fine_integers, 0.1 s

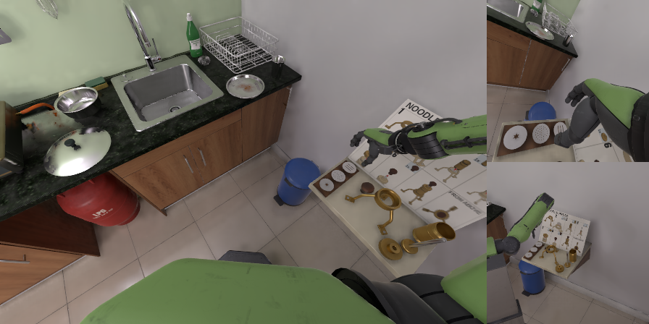R 511 -373 189, 0 0 -100, 99 12 0, 68, tips 15 5 124, 24 88 125, 6 89 125, -10 40 67. Base. Camera 119 5 704, 53 4 -84, 7 -100 0
51107,-37300,18880,-20843,-23466,8,6780,1509,548,12430,2386,8787,12540,623,8869,12537,-1016,4019,6655,0,0,0

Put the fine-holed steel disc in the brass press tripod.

51225,-37316,16457,-20806,-23532,-183,6742,1511,529,12428,2383,8807,12539,610,8828,12535,-992,4021,6600,1,0,1
